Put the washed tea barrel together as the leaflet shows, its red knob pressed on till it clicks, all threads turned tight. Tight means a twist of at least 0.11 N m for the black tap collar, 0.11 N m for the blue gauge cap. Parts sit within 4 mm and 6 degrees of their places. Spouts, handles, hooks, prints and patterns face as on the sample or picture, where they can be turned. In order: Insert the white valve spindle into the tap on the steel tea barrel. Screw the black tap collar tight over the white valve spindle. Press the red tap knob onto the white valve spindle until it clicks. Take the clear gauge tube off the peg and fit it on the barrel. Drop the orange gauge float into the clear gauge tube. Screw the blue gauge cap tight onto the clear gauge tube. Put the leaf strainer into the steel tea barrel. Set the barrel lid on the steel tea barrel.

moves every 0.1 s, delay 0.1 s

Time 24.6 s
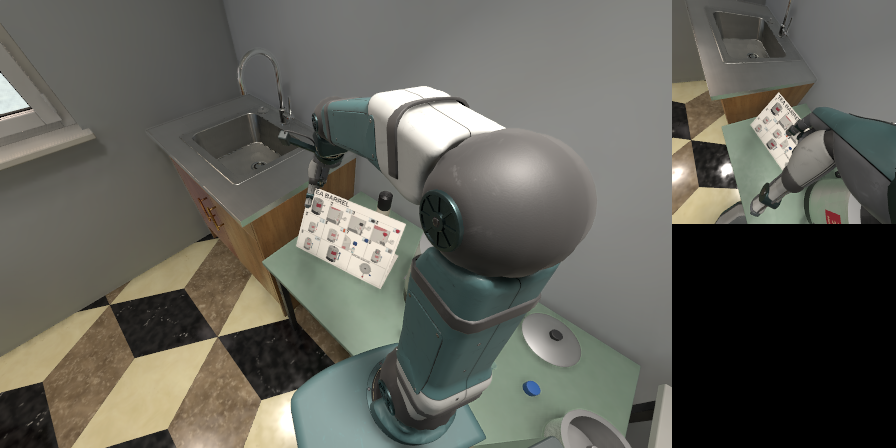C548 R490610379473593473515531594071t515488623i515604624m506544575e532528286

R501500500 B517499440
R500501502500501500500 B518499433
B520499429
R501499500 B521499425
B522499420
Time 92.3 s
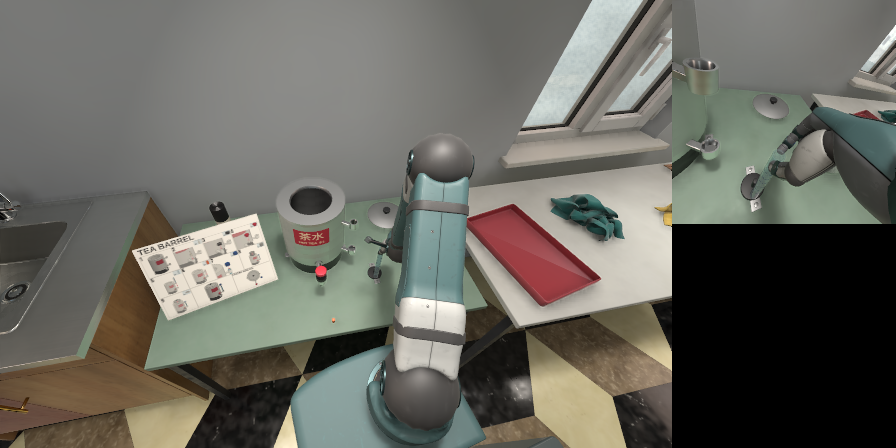C548 R546695399472594517552500585005t516532623i516561625m507544571e545561342

Rm500500497
R500499500i503483494m500500497
R500493500
R500486500m500500497
R499479500
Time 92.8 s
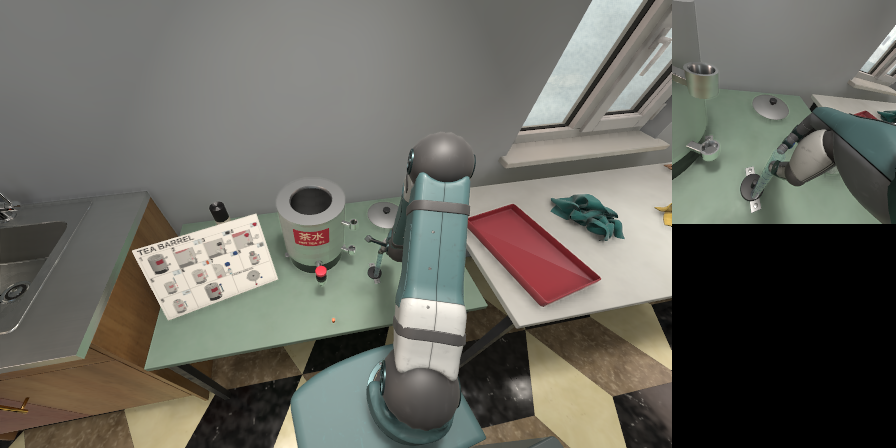C548 R546693399472594517552500585005t515533623i516561625m507544567e545560341

R498473500i503482493m500500497
R496468502500499500500
R493465505500498500500
R489460507500497500500m500501499
R486456508500497500500
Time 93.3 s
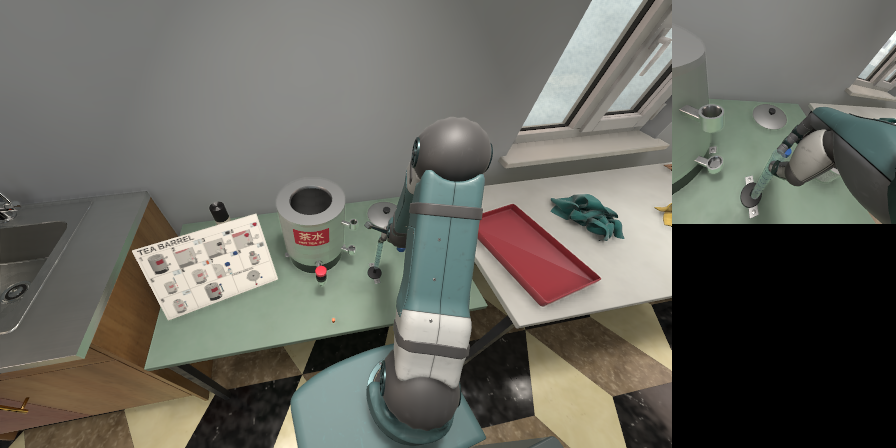C548 R544679400472594517551500586005t515533623i516561625m507544564e543549331

R485454509500496500500
R485453509500496500500
R485452509499497500500
R484452509499497500500
R483453510500496500500
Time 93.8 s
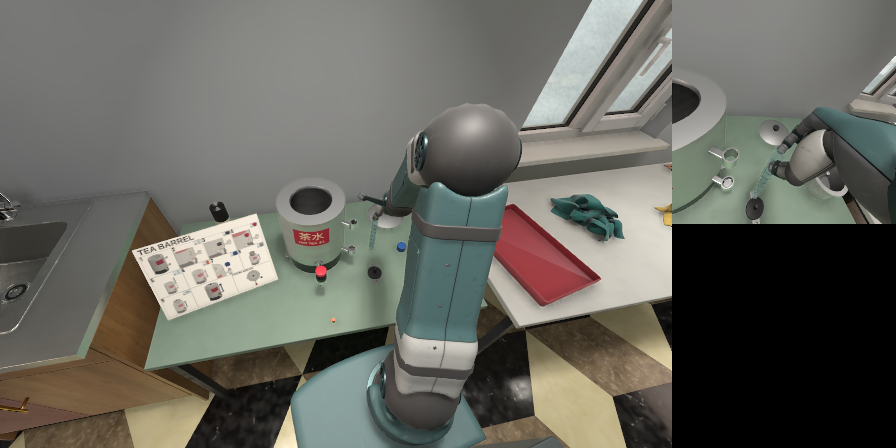C548 R537655404471595515546500589005t515533623i516561625m507545563e538537314

R483454510500496500500
R483455510500497500500
R483457510500497500500
R481464510500496500500
R481473511500496500500
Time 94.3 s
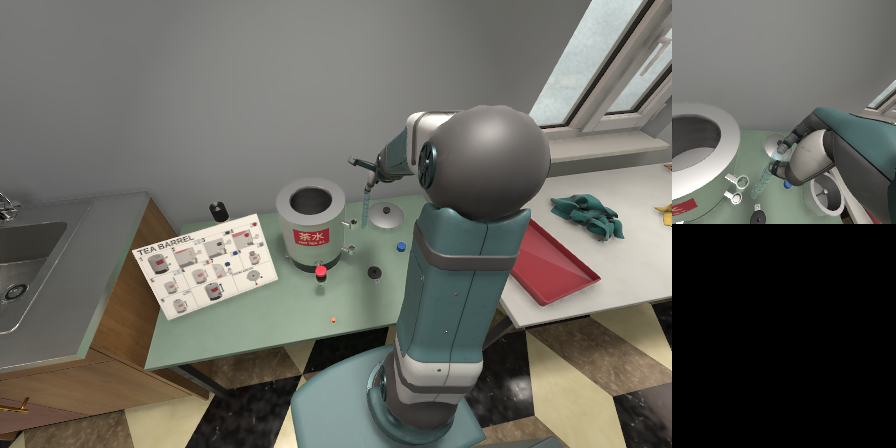C548 R527628410470595513539500592005t515533623i516561625m507545563e536532302

R482489511500497500500
R484502509500497500500
R490508506
R495508502
hold
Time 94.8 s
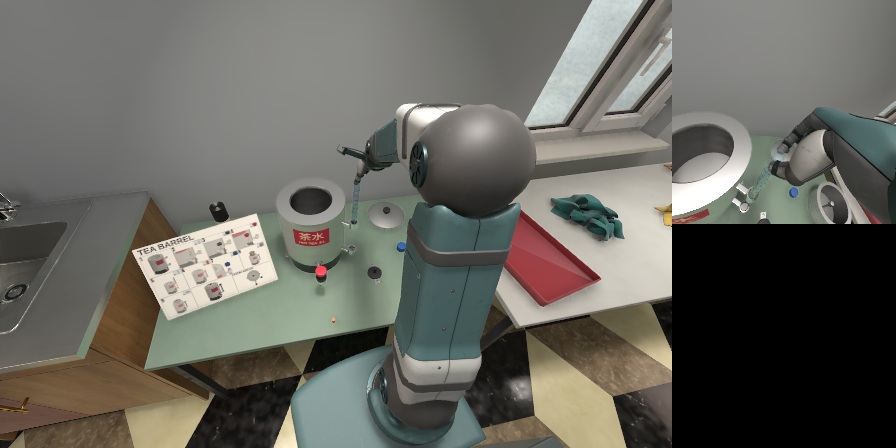C548 R520625414469595511534500594005t515533623i516561625m507545563e534532303

hold
R500501500
R500501500500500500500
hold
hold
R500505500501500500500
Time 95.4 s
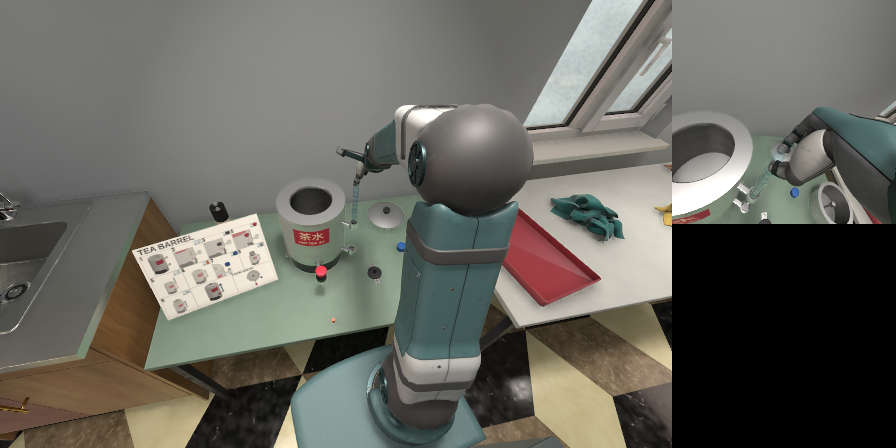C548 R520626414469595511534500594005t515533623i516561625m507545563e534532304

R501510499502500500500
R501515500
R500517500
R500523500
R500529500
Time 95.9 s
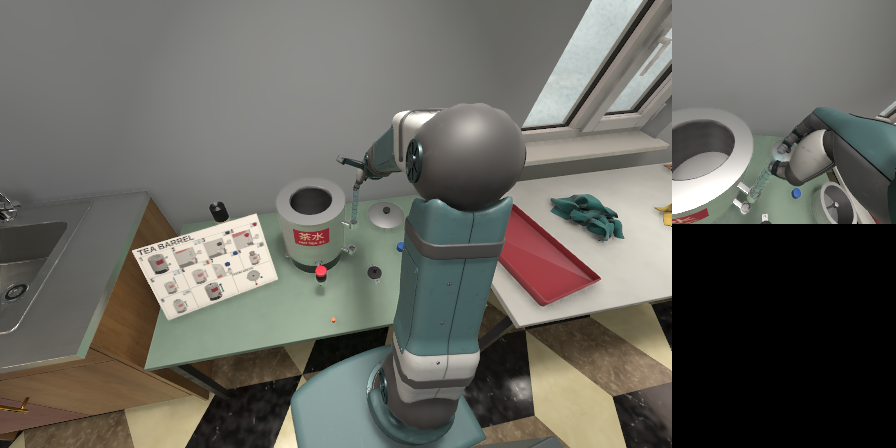C548 R520631414469594513534499594005t515533623i516561625m507545563e534533307

R500531500
R500532500
R500533500
R500532500
R501532500
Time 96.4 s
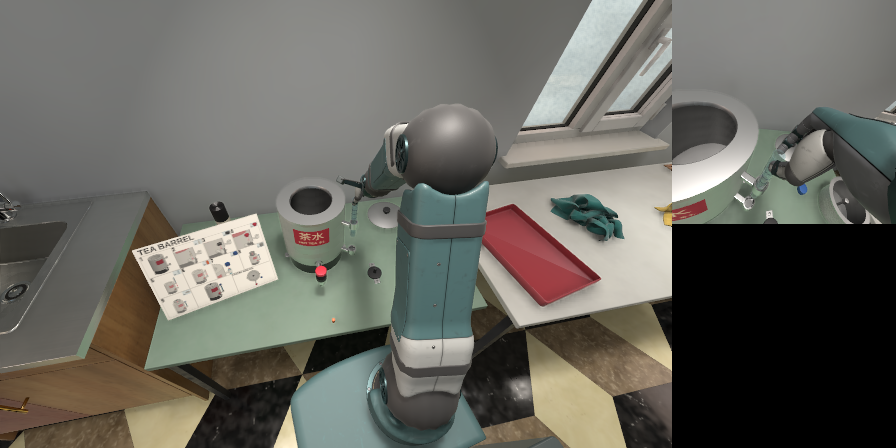C548 R520649414469594512534499594005t515533623i516561625m507545563e533538317

R501531500
R501526500
R500519499
R500514499
R500511500
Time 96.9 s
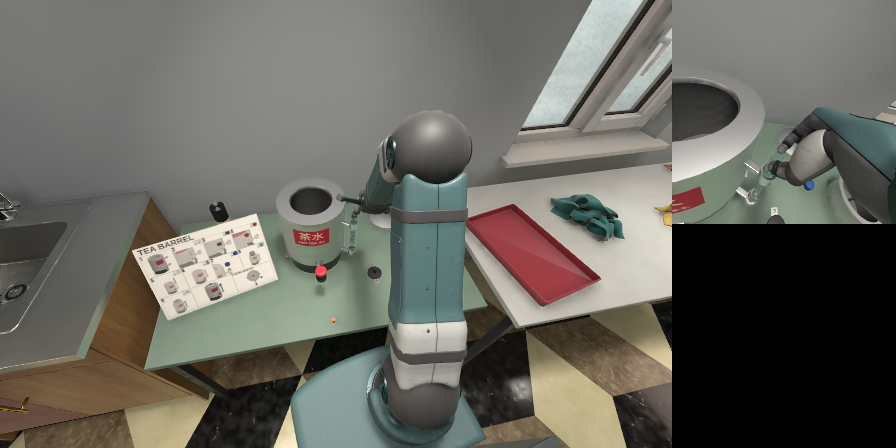C548 R520663413469594513534499594005t515533623i516561625m507545563e533545326

hold
R500502500
hold
hold
hold
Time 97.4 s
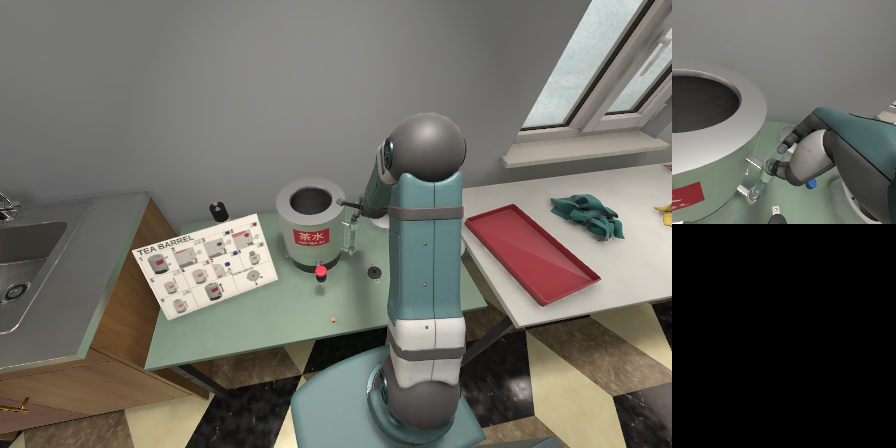C548 R520666414469594513534499594005t515533623i516561625m507545563e533546328

R501503500
R501506500
R500508500
R500508500
R500508500
